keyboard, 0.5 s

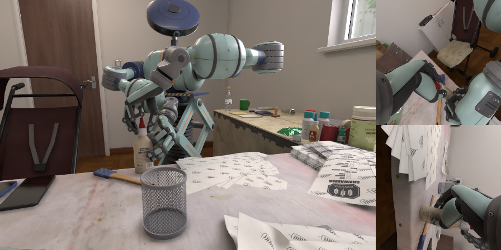R -116 208 599, -63 56 -54, 62 -5 -78, 22, tips 16 28 124, 24 65 125, 5 66 125, -10 43 56. L -132 131 594, 1 100 -2, 100 -1 -1, 17, tips 22 -31 124, 23 -64 126, 6 -63 125, -10 -43 56. Camera 260, 0 20 98, 100 1 0

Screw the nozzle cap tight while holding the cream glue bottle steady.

R> x15 L> d1 e10 x16 thumb -3 -4 -3 index 0 3 -2 middle -1 2 -1
